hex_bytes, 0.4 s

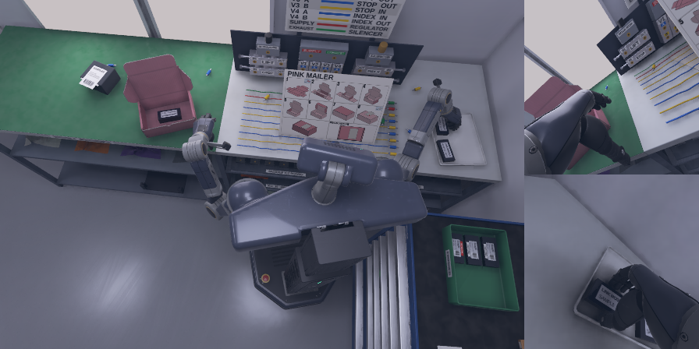R 789 1271 775, 0 100 0, 100 0 -2, 56, tips 15 12 124, 21 83 126, 4 83 125, -12 84 122, -28 86 109. L -213 1150 656, 2 96 26, -4 26 -96, 96, tips 14 12 123, 21 -106 124, 4 -106 125, -12 -107 122, -28 -103 103. Base. Camera 2140, -1 92 38, 100 1 0

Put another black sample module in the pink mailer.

800800800800800800D348229E779A7F36F97DB8007617E8800787801803787801800800800800800800000800800800800800800800800800800800800800800800800800800
